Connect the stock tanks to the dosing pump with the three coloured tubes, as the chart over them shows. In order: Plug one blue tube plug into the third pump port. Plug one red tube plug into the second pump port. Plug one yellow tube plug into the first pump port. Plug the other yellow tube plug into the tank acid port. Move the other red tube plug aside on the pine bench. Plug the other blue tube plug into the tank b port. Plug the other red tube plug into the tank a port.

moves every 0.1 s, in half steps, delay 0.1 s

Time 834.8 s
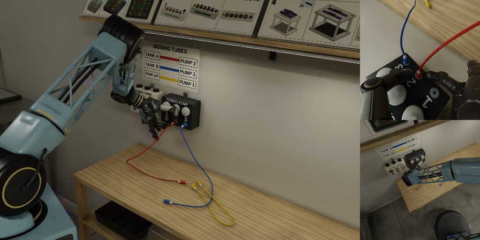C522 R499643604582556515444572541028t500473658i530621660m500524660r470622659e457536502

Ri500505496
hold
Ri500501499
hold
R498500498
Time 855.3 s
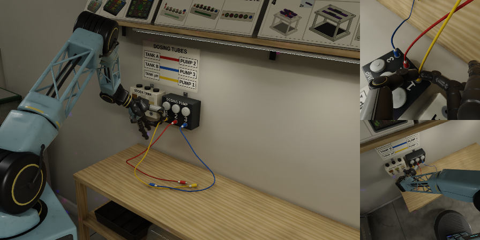C522 R487645609582555516444572541000t500486658i530613666m500509661r470614666e437534509

R501500506i500492505m500486492r500492505
R503500506t500510494i500492505m500484490r500492505
R505500509t500512493i500492505m500482488r500492505
R507500511t500513492i500492505m500479487r500492505
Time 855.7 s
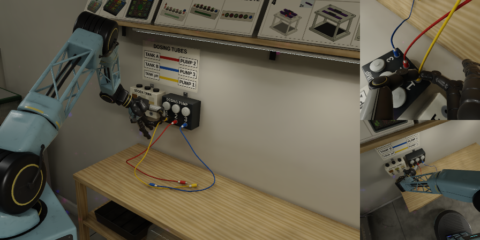C522 R486645610582555516444572542000t500486658i530604672m500509660r470605672e437534509

R508500513t500514491i500492504m500477485r500492504
R510500515t500516490i500495502m500475483
R512500516i500497501
R508500513i500497501r500496501
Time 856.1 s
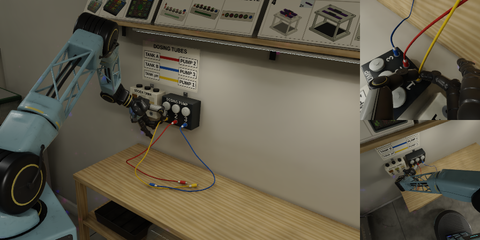C522 R487644610582555515444572542000t500486658i530598675m500509660r470598675e437535509

R508500515
R508502513
R505502511
R501502506
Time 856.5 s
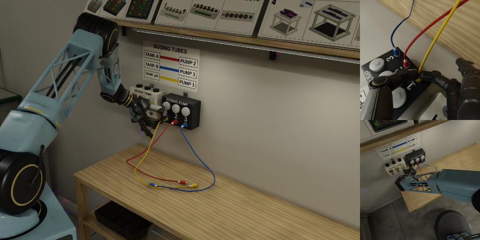C522 R487644610582555516444572542000t500486658i530595676m500509660r470594676e437535509

R500502504
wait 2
R500502502t500515490m500476483r500501500
Rt500508494i500508496m500486489r500509496
Rt500496499i500517491m500503496r500522488
